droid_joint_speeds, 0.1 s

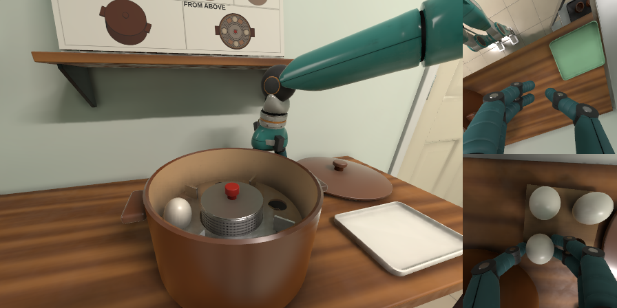R joints 83 45 -84 67 87 -66 125, 595 -211 37, 14 1 -99, 10 -99 0, 35, tips 0 -28 145, 12 25 147, -12 24 147. L joints 72 87 -55 117 -81 91 110, 389 322 208, 0 -1 -100, 47 88 -1, 16, tips 0 17 146, 12 -16 147, -12 -16 146. Torso joints 483. Base. Head -14 22. Camera 198 -23 276, 90 -23 -37, -24 -97 0

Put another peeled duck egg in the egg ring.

[0.14, 0.20, 0.08, 0.30, 0.04, -0.19, 0.11, 0.84, 0.000, 0.000, 0.000, 0.000, 0.000, 0.000, 0.000, 0.000, 0.000, 0.00, 0.01, 0.00, 0.02, 0.00, 0.00, 0.01, 0.88, 0.000, 0.000, 0.000, 0.000, 0.000, 0.000, 0.000, 0.000, 0.000, 0.000, 0.000, 0.000, 0.00, 0.00, 0.00]
